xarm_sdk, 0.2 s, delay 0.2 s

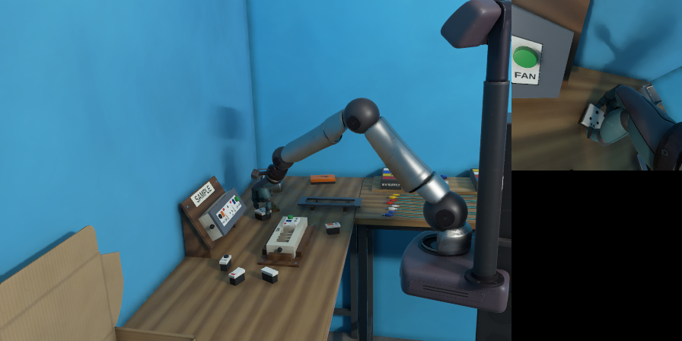R 691 -79 837, 0 0 -100, 93 -38 -1, 25, tips 15 19 124, 15 74 125, 6 44 68, -10 40 61, -21 39 55. Base. Camera -152 1365 1465, 49 -83 -28, -87 -49 -7
arm.set_servo_cartesian([690.6, -78.9, 836.9, -179.7, -0.1, 67.7])
arm.set_gripper_position(218)
arm.move_thumb(15.1, 19.4, 124.1)
arm.move_index(14.7, 74.3, 125.4)
arm.move_middle(6.4, 43.6, 68.4)
arm.move_ring(-9.6, 40.3, 60.7)
arm.move_little(-20.9, 39.4, 55.0)
base.move(0.0, 0.0, 0.0)

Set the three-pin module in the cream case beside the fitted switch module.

arm.set_servo_cartesian([663.7, -55.3, 907.5, -179.9, -0.4, 76.0])
arm.set_gripper_position(87)
arm.move_thumb(16.1, 32.2, 122.0)
arm.move_index(16.0, 61.7, 123.3)
arm.move_middle(6.4, 43.7, 64.9)
arm.move_ring(-9.5, 41.3, 57.4)
arm.move_little(-20.9, 39.9, 52.7)
base.move(-0.1, -0.1, 0.0)
